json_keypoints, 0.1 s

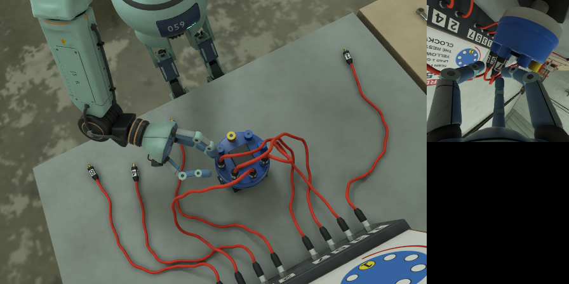R 566 -114 168, 67 70 -23, -70 71 9, 27, tips 0 -35 148, 11 9 146, -10 10 146. Base. Camera 762 -129 784, -34 5 -94, 44 89 -11
{"arm": {"points": [484.7, -198.3, 196.3, 582.1, -130.8, 166.2, 549.3, -97.8, 170.3], "thumb": [0.0, -35.4, 147.8], "index": [11.3, 8.6, 145.8], "middle": [-10.5, 10.0, 145.8]}, "base": [0.0, 0.0, 0.000]}

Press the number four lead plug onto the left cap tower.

{"arm": {"points": [473.0, -196.0, 208.0, 574.7, -139.8, 169.8, 544.6, -103.1, 173.2], "thumb": [0.0, -34.6, 146.7], "index": [12.8, 8.0, 146.0], "middle": [-12.2, 9.3, 146.3]}, "base": [0.0, 0.1, 0.000]}
